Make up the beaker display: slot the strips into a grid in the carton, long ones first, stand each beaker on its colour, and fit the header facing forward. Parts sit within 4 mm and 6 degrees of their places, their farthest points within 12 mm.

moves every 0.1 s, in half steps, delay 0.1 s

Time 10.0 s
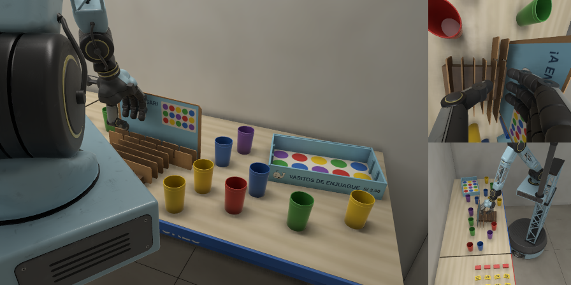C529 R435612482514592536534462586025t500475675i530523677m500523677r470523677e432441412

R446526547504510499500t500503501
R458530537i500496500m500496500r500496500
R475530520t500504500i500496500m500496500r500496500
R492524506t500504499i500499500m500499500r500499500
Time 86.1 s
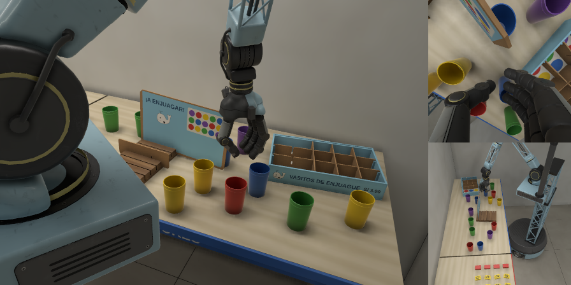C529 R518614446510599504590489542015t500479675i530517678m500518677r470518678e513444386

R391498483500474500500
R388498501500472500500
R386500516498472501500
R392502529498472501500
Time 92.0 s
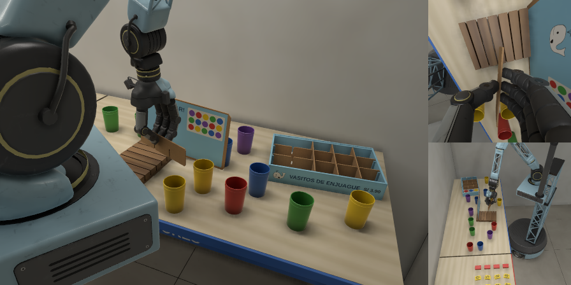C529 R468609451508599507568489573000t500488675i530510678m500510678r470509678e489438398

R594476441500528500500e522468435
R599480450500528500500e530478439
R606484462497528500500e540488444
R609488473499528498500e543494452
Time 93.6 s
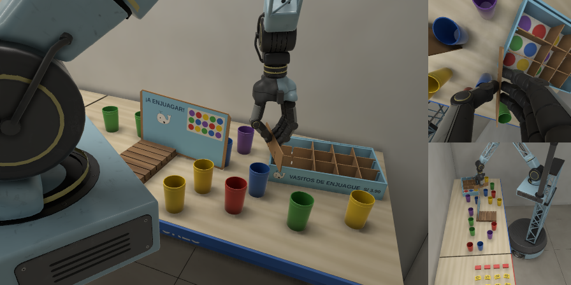C529 R547605456510599500599490507000t500488675i530510678m500510678r470509678e522449380

R574516584502526499500e526562551
R572518585502526499500e523566553
R567524579500526497500
R560528567500524497500
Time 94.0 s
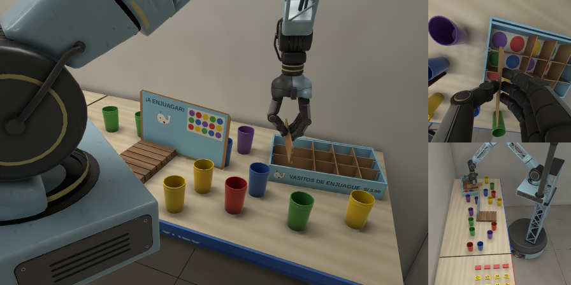C529 R564610474509600498599490487000t500488675i530510678m500510678r470509678e529465393

R542532548503518497500
R523534525503510497500
R506528508
hold
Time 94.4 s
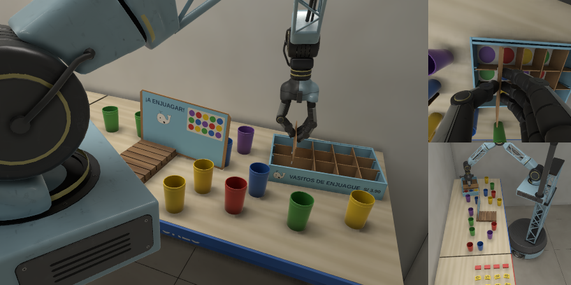C529 R570615481510599497597490478000t500488675i530510678m500510678r470509678e532474398

hold
hold
hold
R500508500498500501500t500509496i500493497r500493497
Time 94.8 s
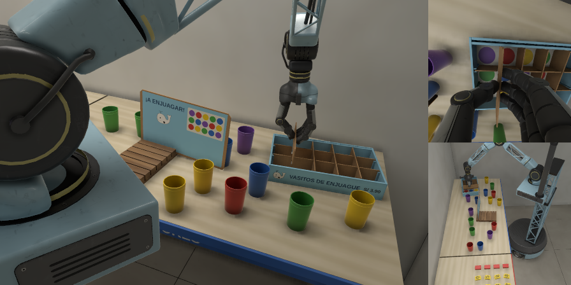C529 R570616481510599498597489478000t500488675i530510678m500510678r470509678e532474398

R503516500498500504500
R503522500
R503520500
R499518498
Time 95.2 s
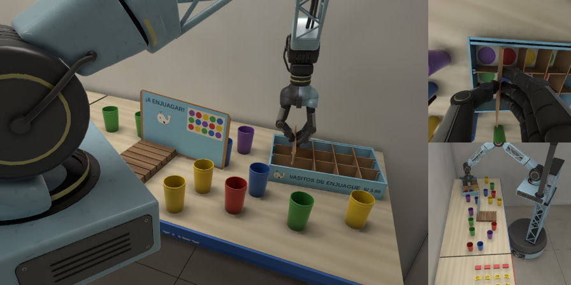C529 R570620481509600497597491478000t500488675i530510678m500510677r470509678e534478399

R499516498e498508510
R500514500
hold
hold
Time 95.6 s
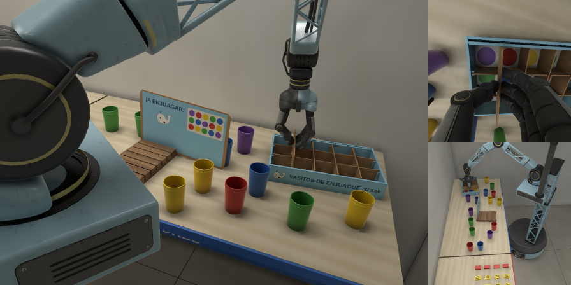C529 R570622481509600497597491478000t500488675i530510678m500510677r470509678e533479400

hold
R502514499
R502528499498500501500
R503540500498498504500
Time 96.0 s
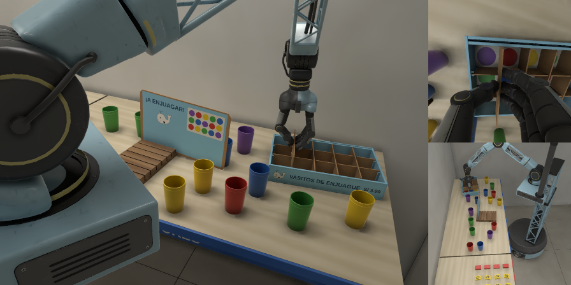C529 R570624481509600497597491478000t500488675i530510678m500510677r470509678e534479400

R503542500
R502540499500500503500
R502540499
R502538499498500501500
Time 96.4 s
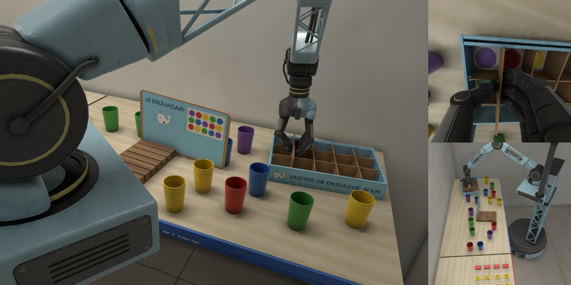C529 R570629481507600496597493479000t500488675i530510678m500509677r470508677e536485402

R500532497
R500522497
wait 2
R500510497t500505498i500497499m500498499r500497499
R500504497t500500501i500499500m500499500r500499500e497498503
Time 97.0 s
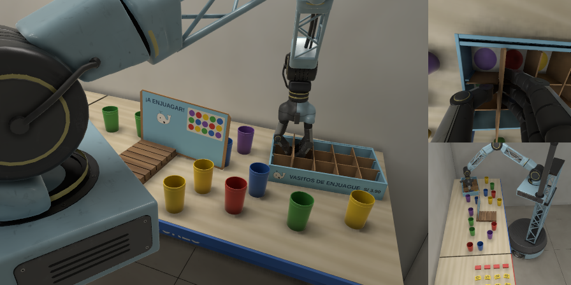C529 R570632481507600496598493479000t500488675i530510678m500509677r470508677e537487403

R502502499t500499500i500501500m500501500r500501500e495498507
Re498500504
Rt500500499i500501500m500501500r500501500
Rt500499500i500501500m500502500r500502500
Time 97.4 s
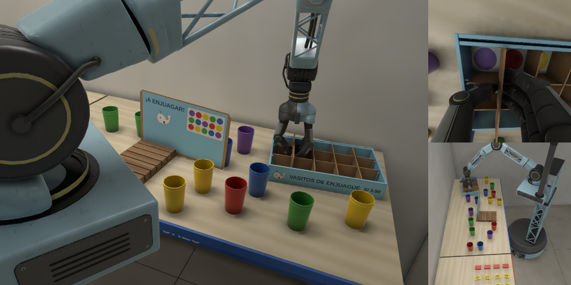C529 R570633481506600495598493479001t500486675i530511678m500511677r470510678e536487403

Rt500495500i500505500m500505500r500505500
Rt500493500i500506500m500506500r500507500
Rt500493500
Rt500496500i500503500
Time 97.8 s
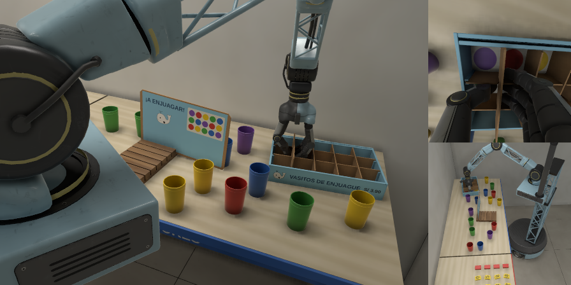C529 R571633481506600495598493479012t500480675i530517678m500516677r470516678e536487403

R500492500m500502501
R499478498r500501501
R499462498t500501500r500501500
R500452500r500501500
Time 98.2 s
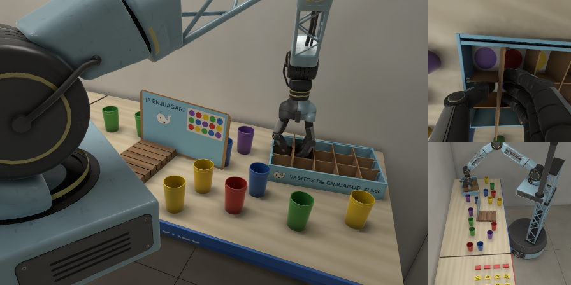C529 R570630481506600496598493479016t500479675i530518678m500518678r470518678e536486402

R500448500
R500448500
R494454492501500504500t500498501i500502500m500502500r500502500
R485468484503500513500e525488454
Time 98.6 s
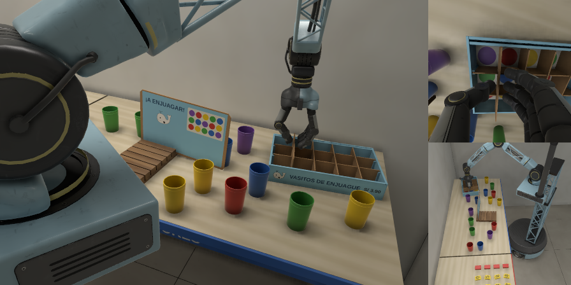C529 R570620481506600496598493479015t500480675i530518678m500518678r470518678e535480399

R477480475506502521500t500496500i500504500m500504500r500504500e543498436
R472490466509502526500t500497500e554510424
R472496469509502526500t500497500i500503500m500503500e554518427
R477506475508500522500t500498500i500502500m500502500r500502500e549528440
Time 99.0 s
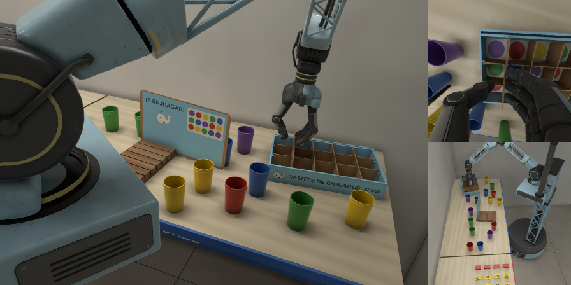C529 R565616476493600500597507478022t500476676i530522678m500522678r470522678e541478389

R486510486506500513500e534524459
Rt500499500i500501500
hold
hold
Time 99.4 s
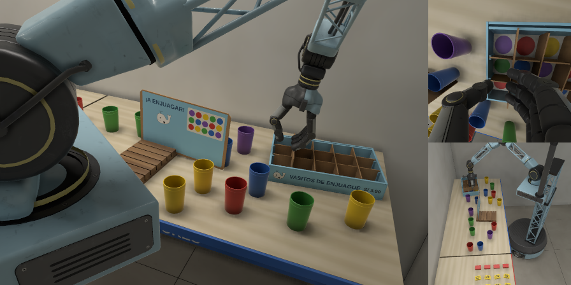C529 R563617474485599503597515479025t500475676i530523678m500523678r470523678e548482380

hold
hold
R499504498
R499508498
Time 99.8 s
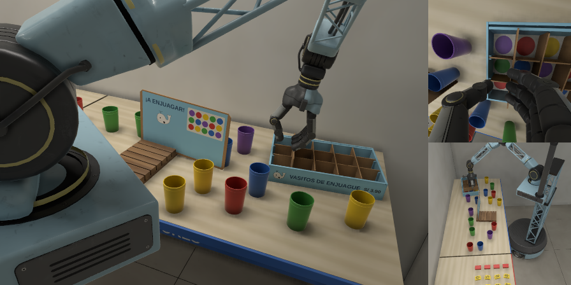C529 R563617474485599503597515479025t500475676i530523678m500523678r470523678e548482380

R500512500
R500512500
R500512500
R500512500
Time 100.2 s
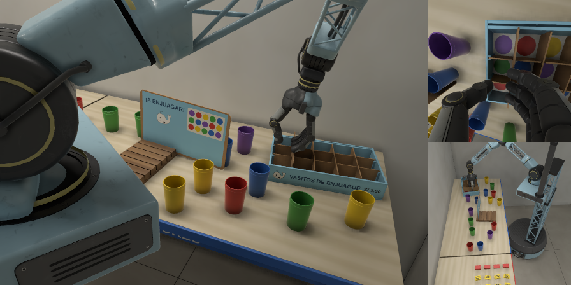C529 R563619474485599503597515479025t500475676i530523678m500523678r470523678e549483380

R500514500
R500514500
R500514500
R500512500
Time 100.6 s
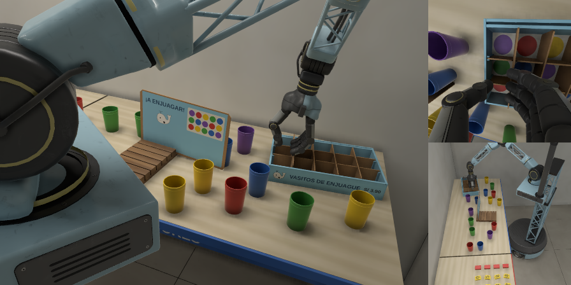C529 R563622474485599503597515479025t500475676i530523678m500523678r470523678e549485381

R500512500m500501500
R500512500
R499512498
R497512500
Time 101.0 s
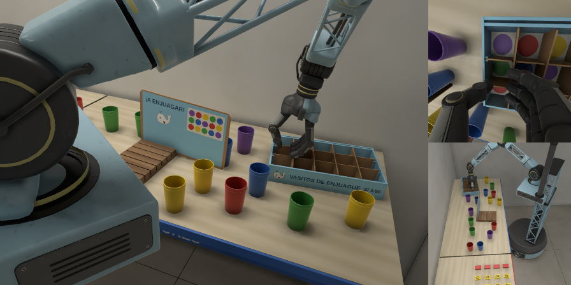C529 R563624474485599503597515479025t500475676i530523678m500523678r470523678e550487381

R498512501
R500510500
hold
R500508500
Ri500502501r500502501
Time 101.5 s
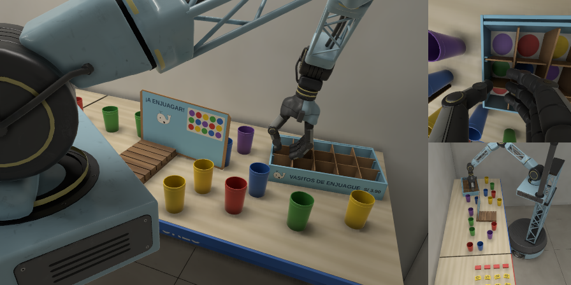C529 R563625474486599503597515479024t500474676i530522677m500522677r470522677e550487382

R500508500m500502501
Ri500503501r500503501
R500500500
R500484500m500503502r500503502
R500466500t500499500i500504501m500504501r500504501e494478492
R498452501500498500500i500502500m500501500r500501500e489470493
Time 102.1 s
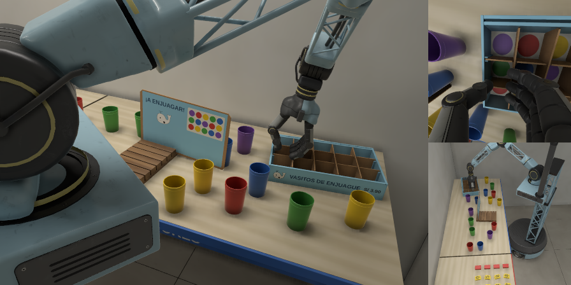C529 R562625474486599503597515479026t500474676i530524678m500524678r470524678e550487382

R494454505500494500500t500497500i500502500m500502499r500502499e487472497
R486468511499490498500t500496500e487480506
R478480518499488496500i500502500m500502500r500502500
R472488523499486496500t500496500i500503500m500504500r500503500
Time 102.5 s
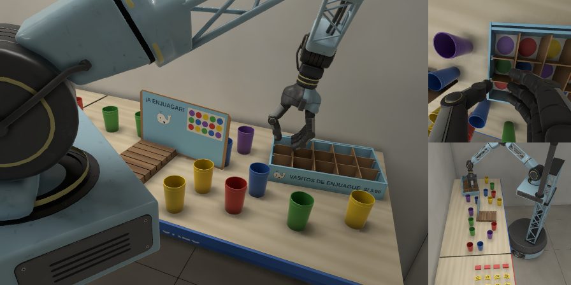C529 R561616475486599503597514482031t500472676i530527678m500526678r470526678e547481381

R469494525499486496500m500503500
R467496527499486496500t500495500i500505500m500505500r500505500
R464496529499488496500t500498500i500502500m500502500r500502500
R464496529499488496500t500495500i500505500m500504500r500505500
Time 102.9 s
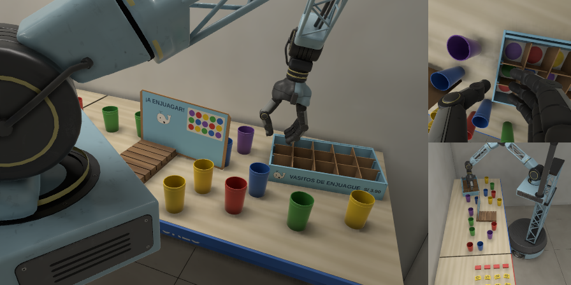C529 R555614480489599501599511492040t500467676i530531678m500531678r470531678e543480387

R464498529500488497500t500498500i500502500m500502500r500502500
R467498529500486497500t500495500i500505500m500505500r500505500
R464496529501486494500t500498500i500502500m500502500r500502500e477494529
R464496529501488494500t500495500i500504500m500504500r500505500e476492530
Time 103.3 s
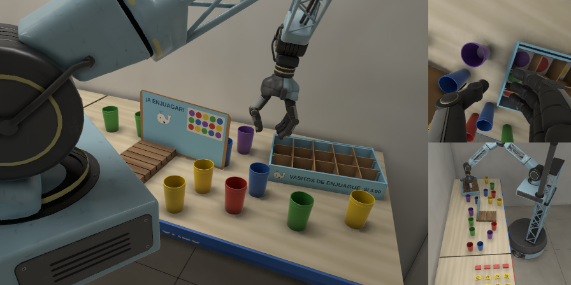C529 R548614486492600500600508501048t500464676i530535679m500535678r470535678e540480392

R464496529501488494500t500498500i500502500m500502500r500502500e477494529
R467496527500488497500t500495500i500505500m500505500r500505500e482498525
R466496528500486497500t500498500i500502500m500502500r500502500
R464496529502486496500t500495500i500504500m500505500r500504500
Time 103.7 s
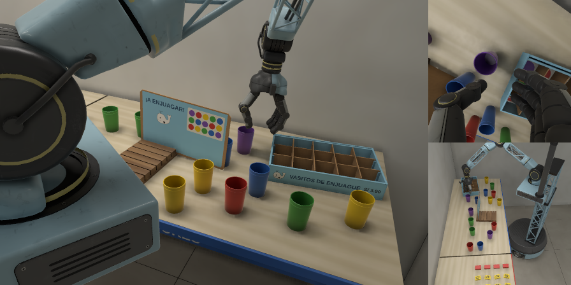C529 R541613492495600499599505510055t500460676i530539679m500539678r470539678e536479397

R464500529501486494500t500498500i500502500m500502500r500502500
R466504528501486494500t500495500i500505500m500505500r500505500
R472514523501486494500t500498500i500502500m500502500r500502500
R481526515502488496500t500495500i500505500m500505500r500505500
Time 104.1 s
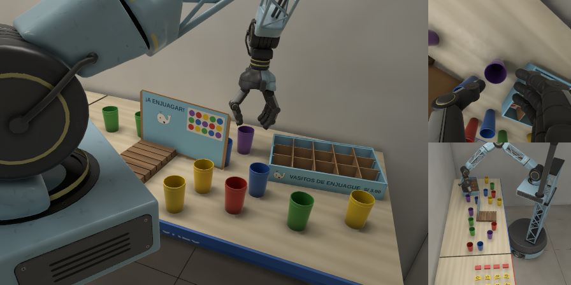C529 R534613498499600499598502520063t500456676i530542679m500542678r470542678e532480403

R494528505502492499500t500493500i500506500m500506500r500506500
Rt500494500
hold
hold
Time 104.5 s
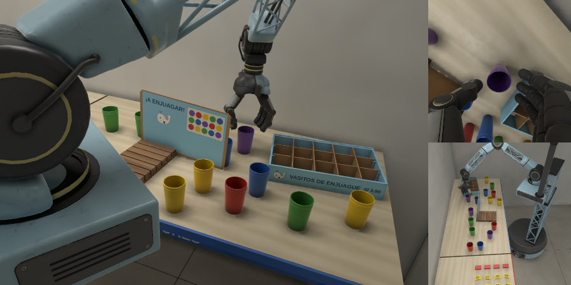C529 R533618499500600500597500524074t500451676i530548678m500548678r470548678e533482404

hold
R499510498t500501500
R496520498t500502500i500498500m500498500r500498500
R496528498t500501500i500499500m500499500r500499500
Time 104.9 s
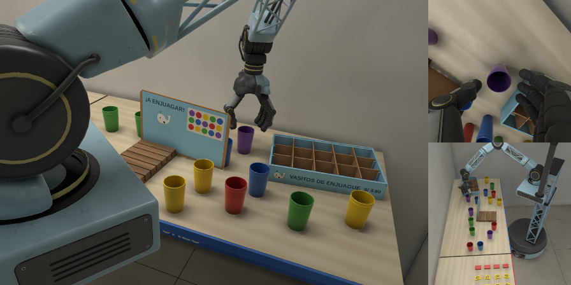C529 R532619499500600500597500524075t500450676i530548678m500548678r470548678e533483404

R499526498t500504500i500498500m500498500r500498500
R500524500t500503500i500497500m500497500r500497500
R500520500t500506500i500494500m500494500r500494500
R500512500t500508500i500491500m500491500r500491500e494502508
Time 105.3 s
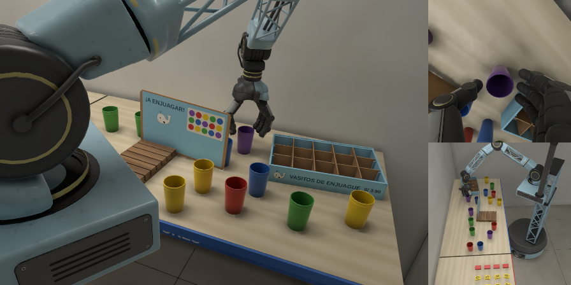C529 R532624499500600500597500524069t500453676i530546679m500546678r470546678e533486406

Rt500510500i500489500m500490500r500490500e492496506
Rt500502500i500499500m500499500r500499500
Rt500505499i500497499m500498499r500498499
Rt500503500i500497500m500497500r500497500
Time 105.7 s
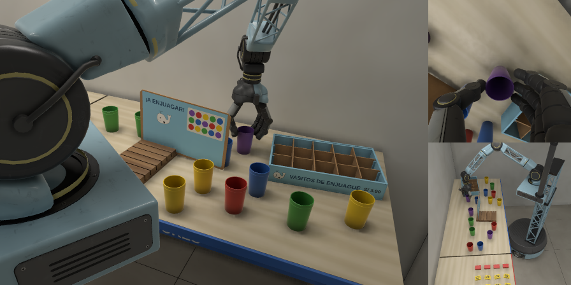C529 R532625499500600500597500524055t500460676i530538679m500538678r470538678e532485407

R500500500t500505500i500495500m500495500r500495500
Rt500500501m500501500r500496500
Rt500502500i500500499m500499500r500501500
Rt500505498i500499499m500497499r500500499
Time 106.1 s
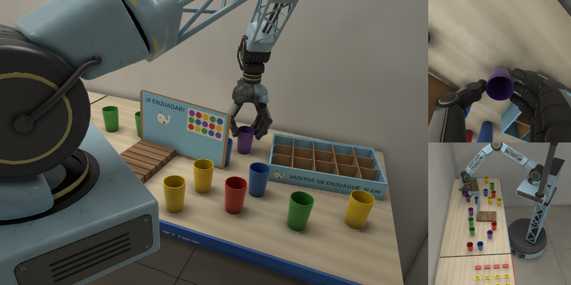C529 R532625499500600500597500524052t500462676i530533678m500538678r470534678e532485407

Rt500508497i500498499m500495499r500499499
Rt500507498
Rt500506499i500497500m500493499r500498500
hold
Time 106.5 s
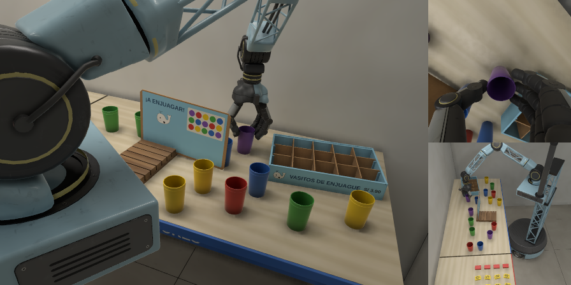C529 R532625499500600500597500524050t500465675i530531677m500538678r470533677e532485407

Rm500492499r500498500
R500492500t500506499
R500476500
R505450496500498500500
R514426491500494500500i500499500m500490499r500499500
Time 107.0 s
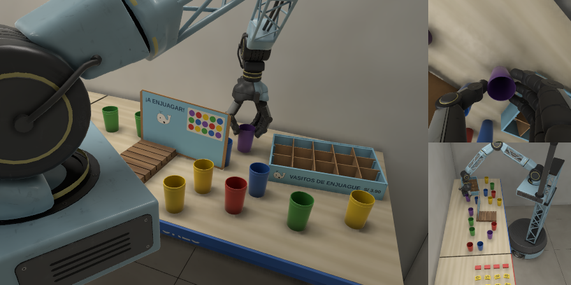C529 R532620499500600500597500525050t500466675i530530677m500539678r470532677e532483405

R533416481500492500500
R557422469500490500500
R578444457500490500500e524472444
R592464448498490501500
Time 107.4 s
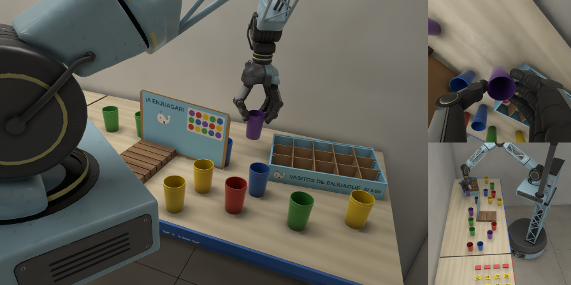C529 R540606494500600501595500530049t500466675i530529677m500538679r470531677e534476398

R597480444498492501500m500491498
R601486443500492500500t500505499
R600490442500492500500e532504448
R598490443499492498500
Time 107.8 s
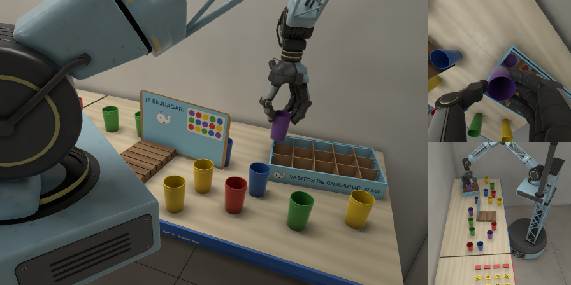C529 R562602482500600500593500537049t500465675i530529677m500538679r470531677e543475383

R598492443499492498500
R598494440500492500500
R597496439500492500500
R597498442500492500500e527516457
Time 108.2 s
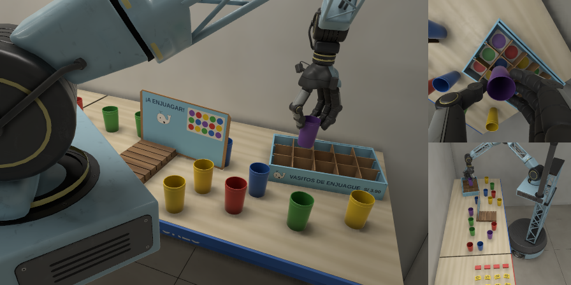C529 R582601470500600500591500542049t500465675i530529677m500538679r470531677e549478373

R598498443499492498500e525518461
R601500443499492498500e526524463
R601504443500492500500e526530463
R599506445500492500500e526534469
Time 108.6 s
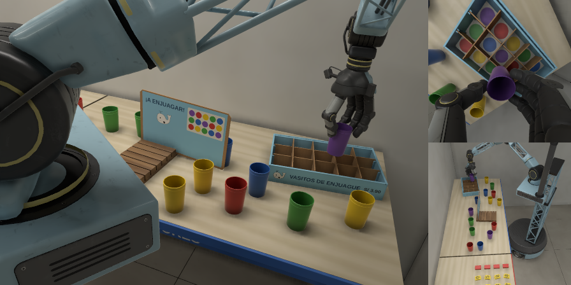C529 R599601460500600500589500546049t500465675i530529677m500538679r470531677e553481367

R596512447500492500500e525540474
R590520452499492498500
R571530463499492498500
R540534480
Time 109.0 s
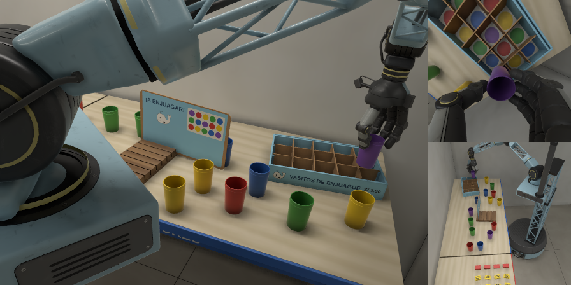C529 R620604449499600500585501552049t500465675i530529677m500538679r470531677e560492361

R516528492
R505514496500498497500
hold
hold
